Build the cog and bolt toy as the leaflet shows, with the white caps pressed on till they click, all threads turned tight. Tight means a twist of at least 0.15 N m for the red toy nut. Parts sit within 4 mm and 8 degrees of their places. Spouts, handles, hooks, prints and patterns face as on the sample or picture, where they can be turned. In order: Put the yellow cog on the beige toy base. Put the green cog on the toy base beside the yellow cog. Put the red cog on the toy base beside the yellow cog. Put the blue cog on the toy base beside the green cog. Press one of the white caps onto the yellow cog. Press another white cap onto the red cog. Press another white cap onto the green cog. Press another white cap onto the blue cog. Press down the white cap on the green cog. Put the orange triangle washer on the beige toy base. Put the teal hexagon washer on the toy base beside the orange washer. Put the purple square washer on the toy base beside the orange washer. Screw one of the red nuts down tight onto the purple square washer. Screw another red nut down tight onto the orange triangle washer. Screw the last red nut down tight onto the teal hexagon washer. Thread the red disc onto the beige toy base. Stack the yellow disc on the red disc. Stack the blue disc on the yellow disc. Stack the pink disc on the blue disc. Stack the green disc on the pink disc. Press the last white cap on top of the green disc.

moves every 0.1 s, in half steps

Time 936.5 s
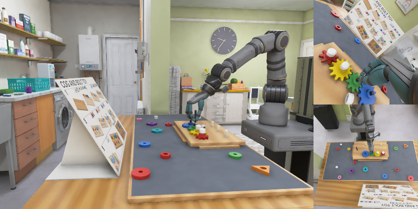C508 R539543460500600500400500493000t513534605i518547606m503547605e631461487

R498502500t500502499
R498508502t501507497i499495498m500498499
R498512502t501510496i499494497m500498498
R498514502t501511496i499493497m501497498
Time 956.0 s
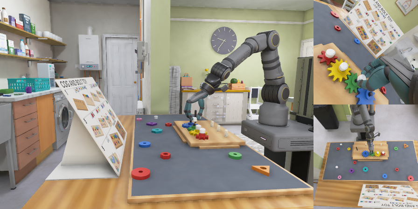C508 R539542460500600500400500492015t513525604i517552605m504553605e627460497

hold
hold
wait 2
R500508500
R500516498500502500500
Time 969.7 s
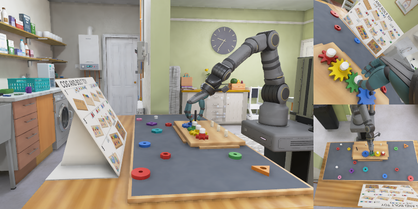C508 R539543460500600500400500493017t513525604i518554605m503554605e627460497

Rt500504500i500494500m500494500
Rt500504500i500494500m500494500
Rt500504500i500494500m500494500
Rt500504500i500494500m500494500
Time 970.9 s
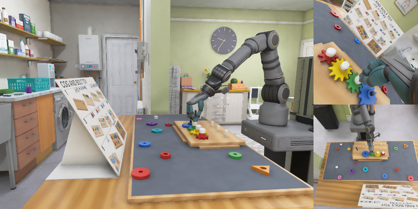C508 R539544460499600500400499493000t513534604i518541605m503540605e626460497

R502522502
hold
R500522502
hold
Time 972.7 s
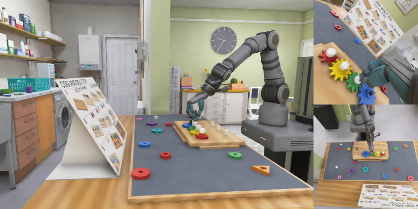C508 R539543460500600500400500493000t512533604i518544606m504546605e626460497

Rt500487501i501515500m500515501
R498500502i500511500m500509500
R498502502
R498508502
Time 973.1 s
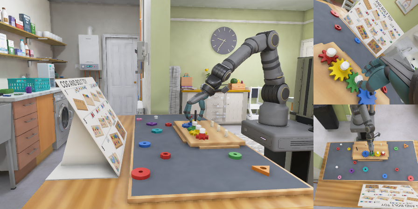C508 R539543460500600500400500493023t512522605i518557605m503558605e626460497

R500514502
R500520502
R500520502
R498514502
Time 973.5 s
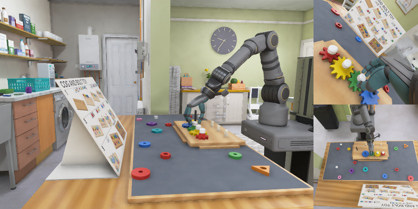C508 R539547460500600500400500493024t512521605i518558605m503558605e625460496

hold
hold
R500500500
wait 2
R498500502t500504500i500497500m500498500
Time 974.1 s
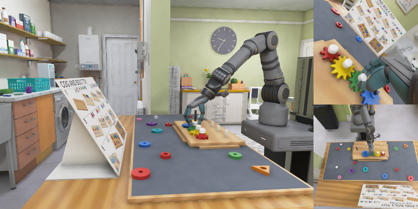C508 R539547460500600500400500493024t512521605i518558605m503558605e625460496

R498502502t500506500i500494500m500495500
Rt500506500
Rt500505500i500494500m500495500
Rt500500499i500500499m500495500
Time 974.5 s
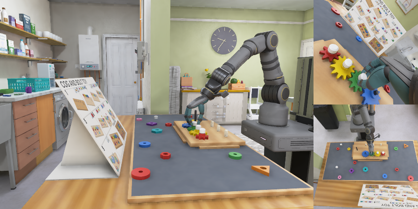C508 R539548460500600500400500493016t512525605i518554606m503553605e625460496

Rt501503499i500497499m500500499
Rm500501500
hold
R500498502i500498500
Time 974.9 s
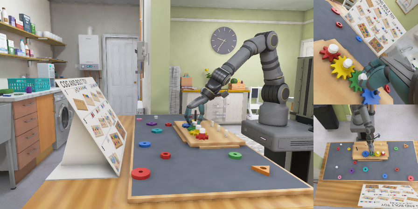C508 R539548460500600500400500493016t513525605i518553606m503554605e625460496

R500496502
hold
R498496500
R498496500
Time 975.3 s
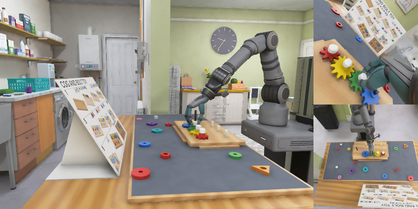C508 R539547460500600500400500493016t513525605i518554606m503554606e625460496

hold
hold
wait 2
R500496502t500505499i499496499m500499499
R500494502
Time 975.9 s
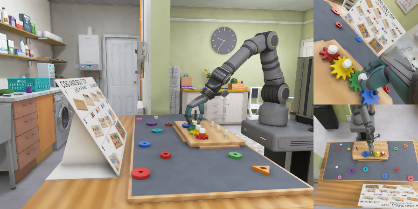C508 R539547460500600500400500493016t513525605i518554606m503554605e625460496

Ri499495499
Rm500499500
hold
R498498502
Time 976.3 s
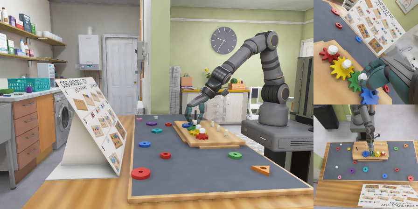C508 R539546460500600500400500493015t512525605i517553606m503554605e625460496

hold
hold
hold
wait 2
R500492502t501508498i500494498m500498499
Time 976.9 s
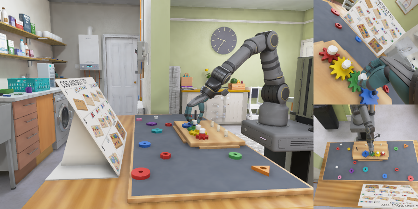C508 R539546460500600500400500493015t512525605i517553606m503553605e625460496

R500484502t501509497i500493497
R498484502
R498490502t501509498
hold
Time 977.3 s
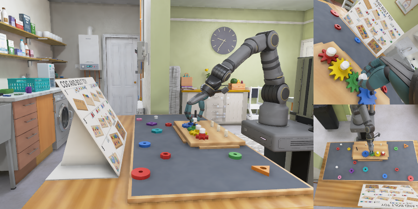C508 R539544460500600500400500493014t512526604i518552605m503553605e626460497

hold
hold
hold
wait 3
R500506500
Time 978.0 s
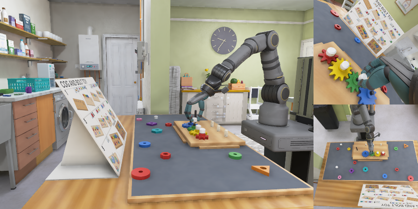C508 R539544460500600500400500493014t512526605i518552605m503553605e626460497

R502514498500498500500
R502518498
R500518500e497504486
Re499502488
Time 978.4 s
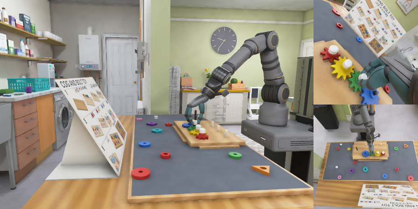C508 R539547460500600500400500492014t512526605i518552605m503553605e625460496

R500506500
hold
hold
hold
R498498502t501506498i500496499
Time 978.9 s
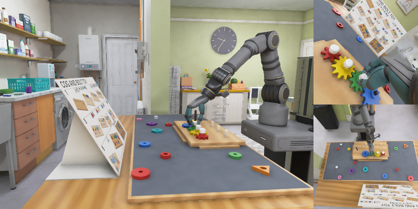C508 R539547459500600500400500492014t512527605i518552605m503554605e625460495

R498496502t500502500i500499500m500499500
Rt500499500i500501500m500501500
Rt500499500i500501500m500502500
Rt500498500i500502500m500502500
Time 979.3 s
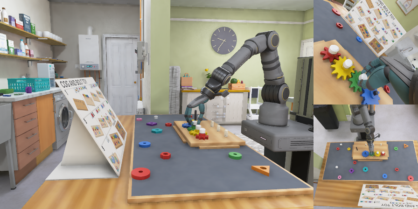C508 R539547460500600500400500492017t512525605i518554605m503555605e625460495

R500498502t500498500i500503500m500503500
R500490502t500495500i500505500m500504500
R500480502t501495500m500503500
R498476502t501497500
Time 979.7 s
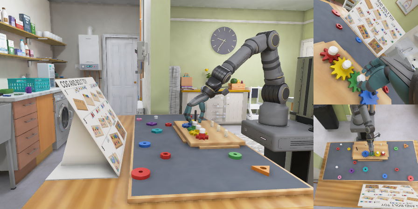C508 R539545460500600500400500492026t512520605i518558605m503559605e626460496

R498478502
R498486502
hold
hold
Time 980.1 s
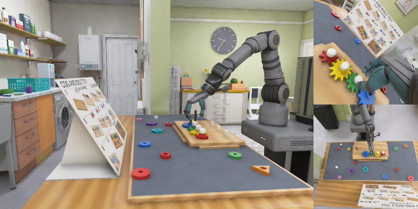C508 R539543460500600500400500492026t512520605i518559605m503559605e627459497

hold
Rt500505500i500497500m500497500
R498502500t500507500i500495500m500495500
Rm500495500
Rt500506500i500495500m500495500
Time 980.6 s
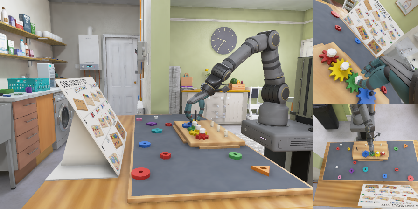C508 R539543460500600500400500492016t513526605i518554605m503554605e627459496

Rt500506500i500495500m500495500
Rt500506500i500495500m500495500
Rt500506500i500494500m500494500
Rt500506500i500494500m500494500
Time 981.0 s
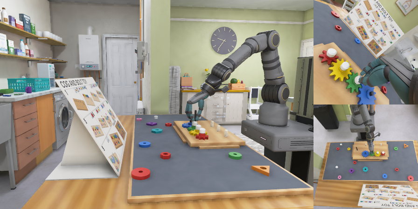C508 R539543460500600500400500492003t513533605i518548606m503548606e627460496

Ri500494500m500494500
R500500502t500503499m500498499
R500504502t500507497i499495498m501497498
R500510502t501513495i499492496m501496498
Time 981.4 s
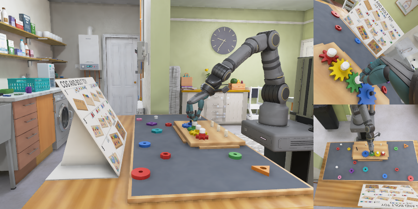C508 R539543460500600500400500492000t512537604i518544605m504544604e627459496

R498514502i499492497
R498516502t501504499i500497499m500499500
R498518502t502509497i499494498m500498499
R498520502t502516494i499490496m500495498
